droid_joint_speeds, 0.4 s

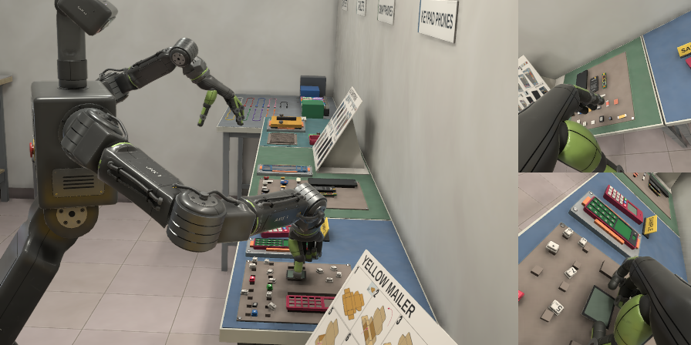R joints 55 59 -63 94 98 -58 -45, 477 -249 898, 0 0 -100, 37 93 0, 30, tips 16 16 107, 16 78 107, 6 44 74, -10 40 66, -21 39 59. L joints 86 71 -58 120 75 -90 45, 448 305 1145, 0 0 -100, -100 0 0, 96, tips 15 12 123, 21 -106 124, 4 -106 125, -13 -107 122, -28 -104 102. Torso joints 455. Base. Camera -83 -1639 1505, 31 92 -24, 95 -31 3

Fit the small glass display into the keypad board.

[-0.02, -0.03, 0.00, -0.05, 0.02, -0.01, -0.06, 0.69, 0.000, 0.000, 0.000, 0.000, 0.000, 0.000, 0.000, 0.000, 0.000, 0.000, 0.000, 0.000, 0.000, 0.000, 0.000, 0.00, 0.00, 0.00, 0.00, 0.00, 0.00, 0.00, 0.00, 0.000, 0.000, 0.000, 0.000, 0.000, 0.000, 0.000, 0.000, 0.000, 0.000, 0.000, 0.000, 0.000, 0.000, 0.000, 0.000, 0.000, 0.000, 0.000]
